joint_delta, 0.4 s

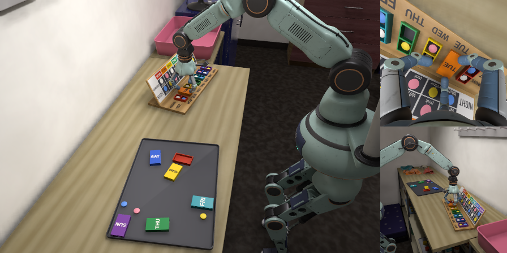R joints 15 46 75 -6 51 -90, 566 -184 44, -2 -11 -99, 20 97 -11, 56, tips 0 -32 133, 30 22 140, -32 22 139. Torso joints 271. Base. Camera 305 907 741, 17 -75 -64, -98 -22 0

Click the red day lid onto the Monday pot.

R496451534576521503529t500482513i514503507m488504508 B500500500
